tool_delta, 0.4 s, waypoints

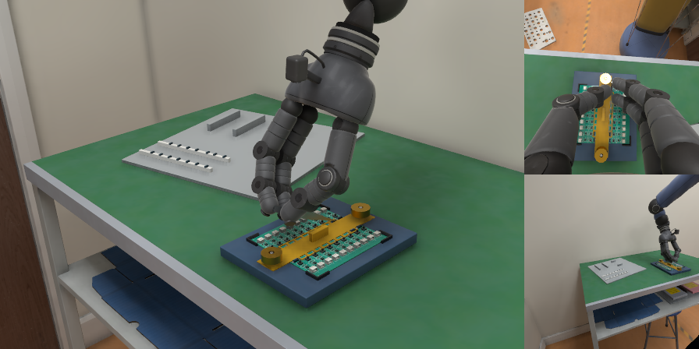R 11 332 648, -43 84 -33, -65 -3 76, 0, tips 0 -11 177, 15 9 178, -15 10 178. Camera 1189, -2 41 91, 100 5 0

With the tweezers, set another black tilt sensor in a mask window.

R503499501500497500500t500504499i500497499m500496499
